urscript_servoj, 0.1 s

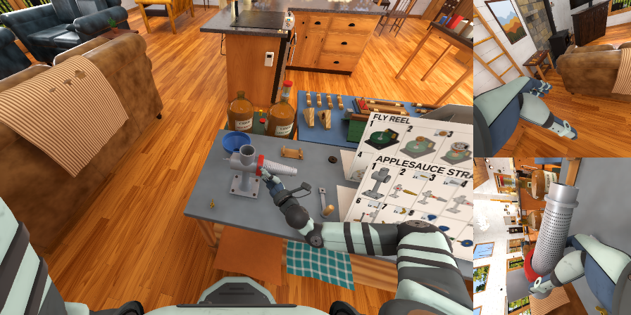R joints 54 49 71 116 -54 26 13, 514 -92 166, 59 67 45, 70 -16 -70, 77, tips 13 -6 104, 20 84 106, 5 83 105, -8 34 55. L joints 166 -14 -30 80 57 -63 53, 407 443 571, 40 28 -87, 57 -82 0, 81, tips 13 10 103, 18 -89 104, 3 -89 105, -11 -90 102. Torso joints 749. Base. Head 0 50. Camera 131 -1 678, 64 0 -77, 0 -100 0
servoj([0.9498, 0.8611, 1.2449, 2.0195, -0.9359, 0.4528, 0.2214]) # right
rq_move(13) # right
set_thumb([0.013, -0.006, 0.104]) # right
set_index([0.020, 0.084, 0.106]) # right
set_middle([0.005, 0.083, 0.105]) # right
set_ring([-0.008, 0.034, 0.055]) # right
servoj([2.8891, -0.2464, -0.5196, 1.3993, 0.9937, -1.0949, 0.9311]) # left
rq_move(0) # left
set_thumb([0.013, 0.010, 0.103]) # left
set_index([0.018, -0.089, 0.104]) # left
set_middle([0.003, -0.089, 0.105]) # left
set_ring([-0.011, -0.090, 0.102]) # left
set_torso([0.749])
set_base([0.000, 0.000, 0.0000])
set_head([0.0001, 0.8717])

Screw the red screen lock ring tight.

servoj([1.0587, 0.9344, 1.2521, 2.1226, -0.6835, 0.5994, 0.4870]) # right
rq_move(76) # right
set_thumb([0.014, 0.026, 0.104]) # right
set_index([0.019, 0.072, 0.108]) # right
set_middle([0.005, 0.070, 0.105]) # right
set_ring([-0.008, 0.034, 0.052]) # right
servoj([2.8875, -0.2463, -0.5198, 1.3980, 0.9937, -1.0953, 0.9313]) # left
set_base([0.000, 0.000, 0.0002])
